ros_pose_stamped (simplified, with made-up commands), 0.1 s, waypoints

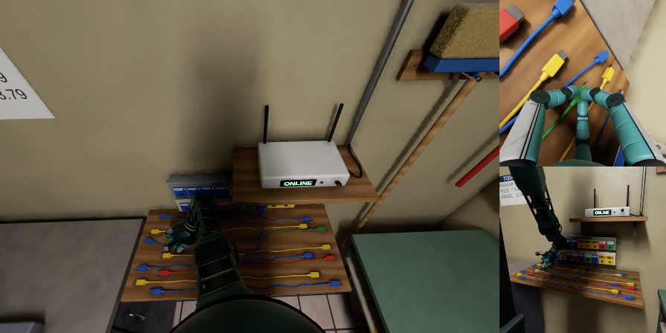R 493 296 913, 15 66 -73, 93 16 34, 9, tips 0 -17 152, 4 3 151, -14 8 152. Base. Camera 110 -2 1732, 68 -2 -73, -3 -100 0
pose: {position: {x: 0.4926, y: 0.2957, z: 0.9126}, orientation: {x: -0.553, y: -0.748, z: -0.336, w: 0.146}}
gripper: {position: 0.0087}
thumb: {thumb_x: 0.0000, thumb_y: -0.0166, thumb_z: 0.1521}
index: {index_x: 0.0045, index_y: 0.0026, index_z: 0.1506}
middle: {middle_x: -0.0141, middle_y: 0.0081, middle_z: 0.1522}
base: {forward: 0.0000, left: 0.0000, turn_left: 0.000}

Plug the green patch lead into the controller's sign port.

pose: {position: {x: 0.4926, y: 0.2957, z: 0.9366}, orientation: {x: -0.555, y: -0.747, z: -0.337, w: 0.145}}
gripper: {position: 0.0000}
thumb: {thumb_x: 0.0000, thumb_y: -0.0103, thumb_z: 0.1495}
index: {index_x: 0.0018, index_y: 0.0012, index_z: 0.1493}
middle: {middle_x: -0.0052, middle_y: 0.0027, middle_z: 0.1478}
base: {forward: -0.0001, left: 0.0000, turn_left: 0.000}
